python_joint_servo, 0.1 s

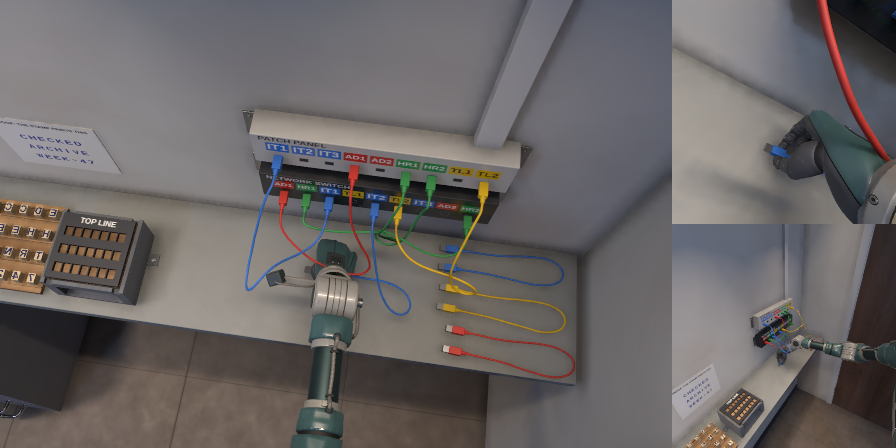R joints 43 35 -34 55 55 -48 5, 692 -311 866, 0 19 -98, 100 -4 -1, 2, tips 15 35 125, 16 60 126, 6 43 69, -10 41 61, -21 40 56. Torso joints 790. Base. Camera 303 -402 2076, 38 6 -93, 15 -99 0
arm.servo_j([0.747, 0.619, -0.587, 0.964, 0.956, -0.846, 0.093])
arm.gripper.move(0.002)
arm.move_thumb(0.015, 0.035, 0.125)
arm.move_index(0.016, 0.060, 0.126)
arm.move_middle(0.006, 0.043, 0.069)
arm.move_ring(-0.010, 0.041, 0.061)
arm.move_little(-0.021, 0.040, 0.056)
torso.move(0.790)
base.move(0.000, 0.000, 0.000)

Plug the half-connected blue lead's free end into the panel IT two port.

arm.servo_j([0.740, 0.606, -0.507, 0.872, 1.156, -0.840, -0.066])
arm.gripper.move(0.000)
arm.move_thumb(0.016, 0.041, 0.123)
arm.move_index(0.016, 0.056, 0.124)
arm.move_middle(0.006, 0.043, 0.070)
